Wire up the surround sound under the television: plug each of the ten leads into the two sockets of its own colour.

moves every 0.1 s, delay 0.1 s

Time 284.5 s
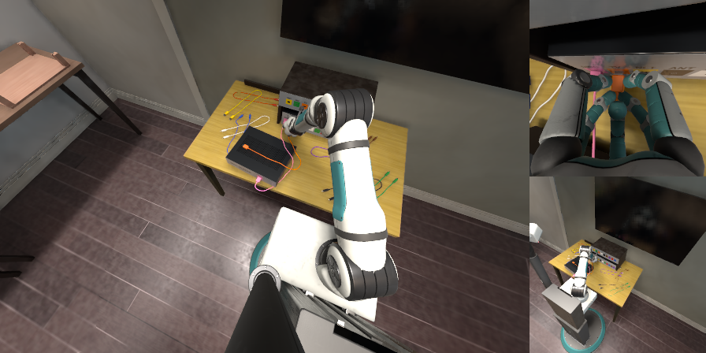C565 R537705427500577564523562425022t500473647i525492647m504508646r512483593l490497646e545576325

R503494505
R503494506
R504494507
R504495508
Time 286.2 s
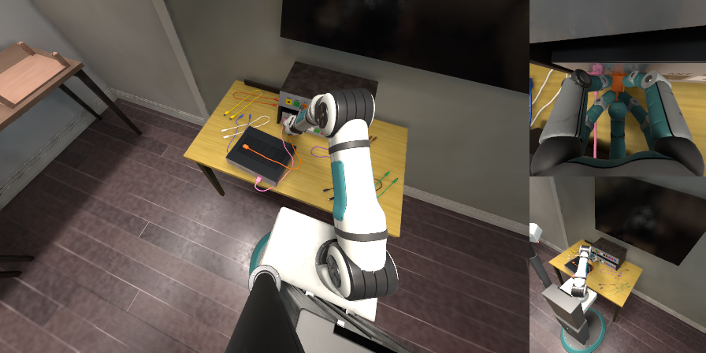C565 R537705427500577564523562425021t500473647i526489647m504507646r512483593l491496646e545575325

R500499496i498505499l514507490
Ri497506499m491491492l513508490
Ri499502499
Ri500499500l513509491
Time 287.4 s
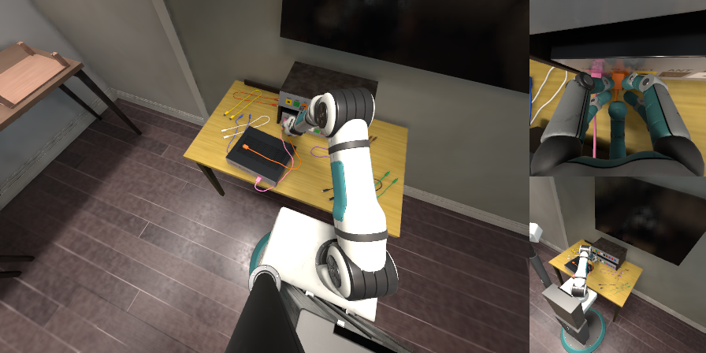C565 R537705427500576564523563426024t500478647i521494647m511513646r512483593l485492646e544575325

Ri493498497
Ri494498496
Ri495497496
Ri497497497
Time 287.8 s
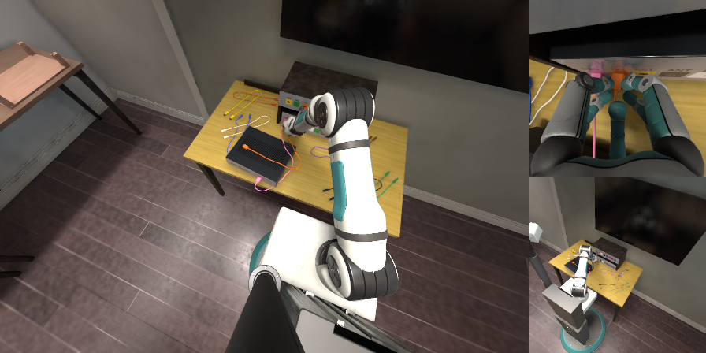C565 R537705426500577564523563425024t500478647i520493645m510513646r512483593l486492646e544575325

Ri498496498
R499497498i498496499
R499487493i499496501
R502477487500502500500i501500502
R514476479501507500500i502502502l500502500
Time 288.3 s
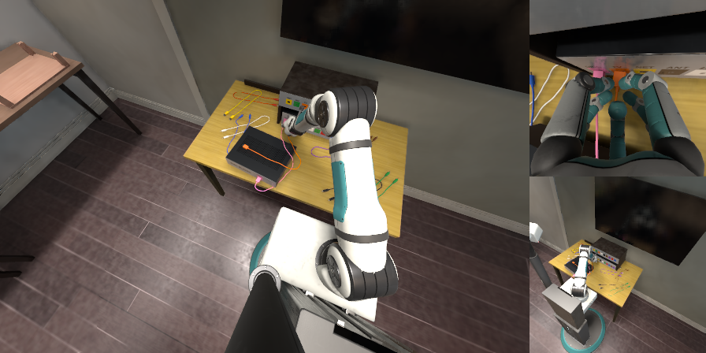C565 R537700424501577564522563425024t500478647i520490646m510513646r512483593l486492646e544570322

R528483472501513500500i501503501m499500501l499502501
R539491471501517499500
R545497474500519498500
R548501476500521497500i500501500l500501500
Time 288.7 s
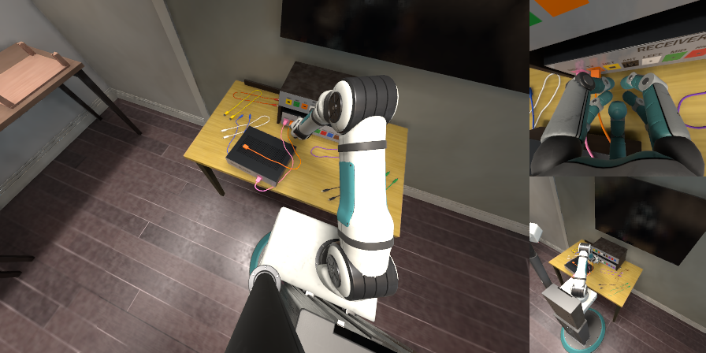C565 R552695413517576563505563423024t500478647i521492647m510513647r512483593l485494647e547562318

R548501476499521495500
R548500476498521494500
R549500478498522494500
R549502479497523494500
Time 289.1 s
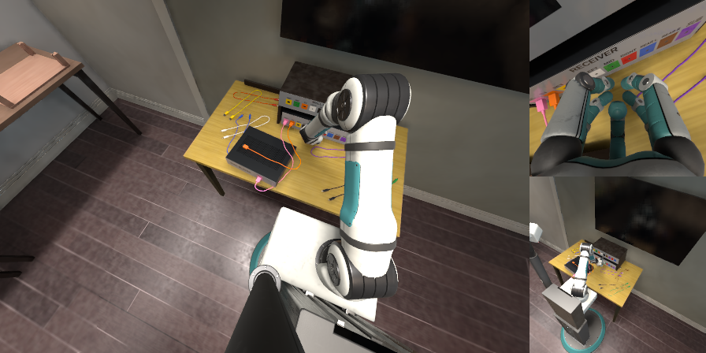C565 R574696403541574553485562423023t500478647i521493647m509513647r512483593l484495647e551561317

R549502479496523494500
R549502479495523494500
R549503479495524494500
R549504481494525495500
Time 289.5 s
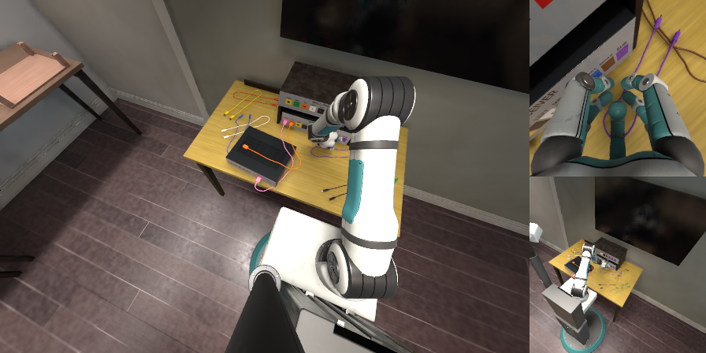C565 R595697393561573530465560428023t500478647i521493647m509513647r512483593l484495647e556565320

R550503485494525495500
R550505491496523496500
R548509497498520497500
R534516500499514498500
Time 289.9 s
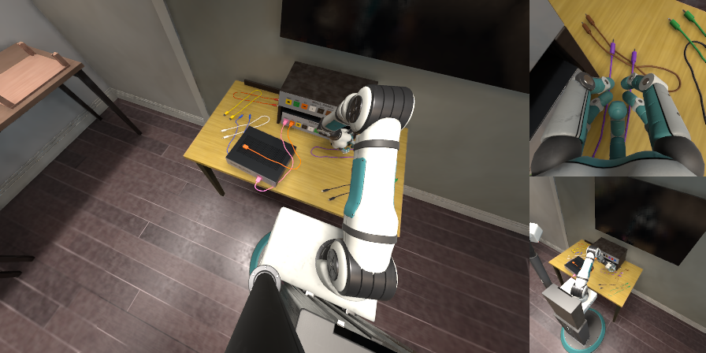C565 R617700389571571502445558440023t500478647i521493647m509513647r512483593l484495647e564575325

R518521501500507499500
R507514500
R502504499
R500499499
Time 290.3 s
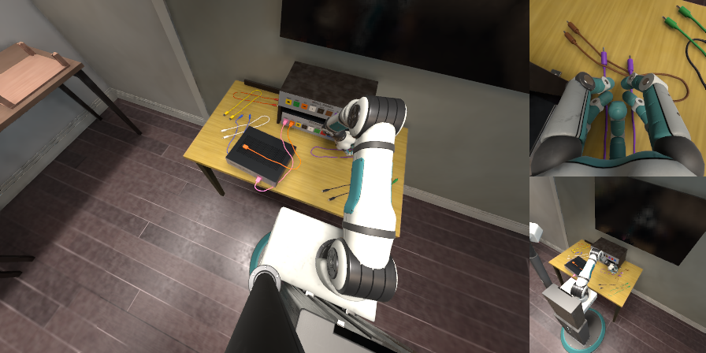C565 R621706389571570498441558443023t500478647i521493647m509513647r512483593l484495647e567582327

hold
hold
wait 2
R515503492
R529507485500499499500
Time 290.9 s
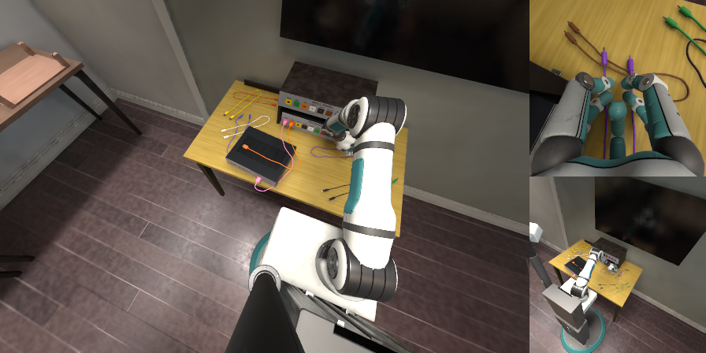C565 R624707388572570498442558443023t500478647i521493647m509513647r512483593l484495647e568582327

R535509482500498499500
R531508483500498500500
R519504489
hold
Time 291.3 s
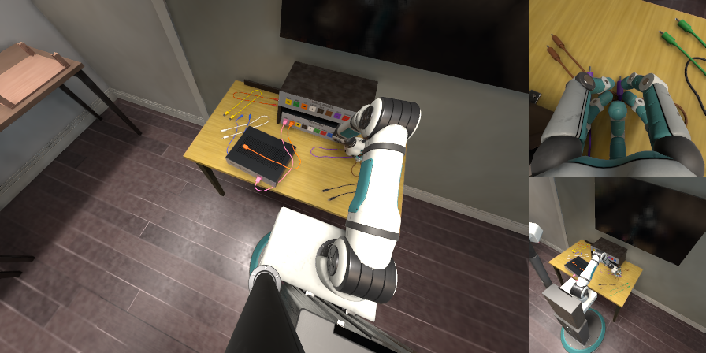C565 R636710382572570499443558442023t500478647i521493647m509513647r512483593l484495647e575583326

R500499499
hold
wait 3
R501502497
R502505496500501500500
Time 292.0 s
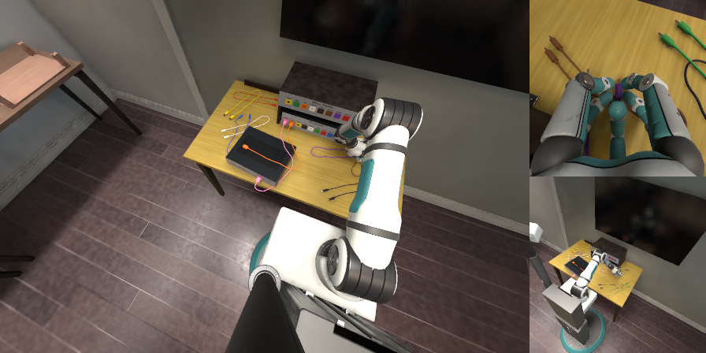C565 R636710382572569499443558442023t500478647i521493647m509513647r512483593l484495647e576583326

R502507496
R501507498500501500500
R501506499
R501504499
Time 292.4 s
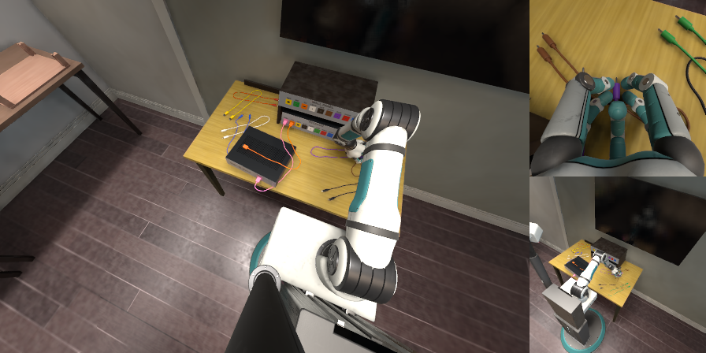C565 R636714381572569498443558442023t500478647i521493647m509513647r512483593l485495647e576586327

hold
hold
hold
hold
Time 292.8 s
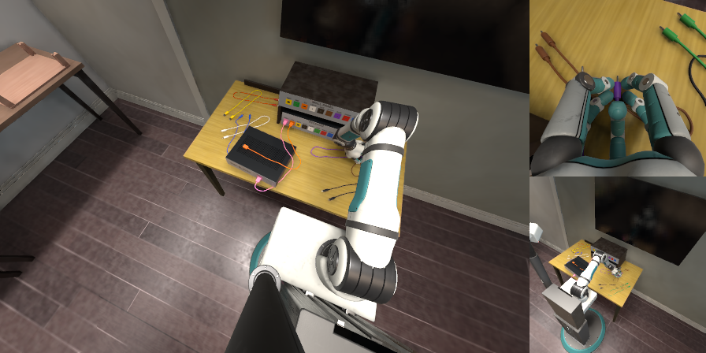C565 R636714381572569498443558442023t500478647i521493647m509513647r512483593l487494646e576586327

hold
R501501498
hold
hold
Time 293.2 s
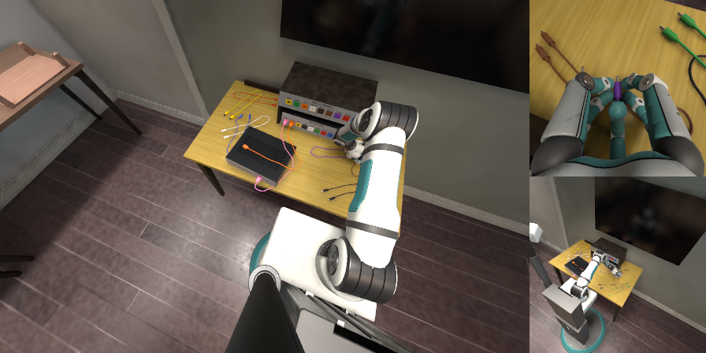C565 R636714381572569498443558442023t500478647i521493647m510513647r512483593l487494646e576586327

R501502498
hold
Rm500501500
Rm499502500
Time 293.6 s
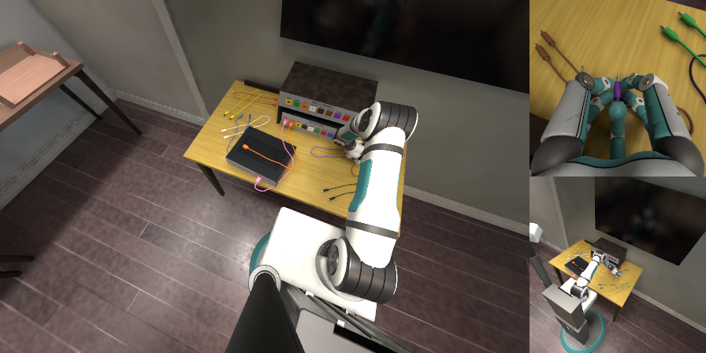C565 R636714382572569498443558442023t500478647i521493647m510512646r512483593l487493645e576587327

Rm498503500
Rm498504501
Rm496502501
Rm495501501
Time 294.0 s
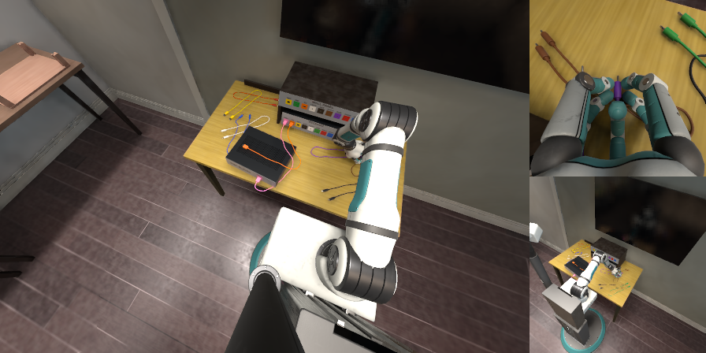C565 R636714382572569498443558442023t500478647i521493647m510512646r512483593l487493645e576587327

Rm493499500
Rm493499500
Rm493500500
Rm495502500l497502502
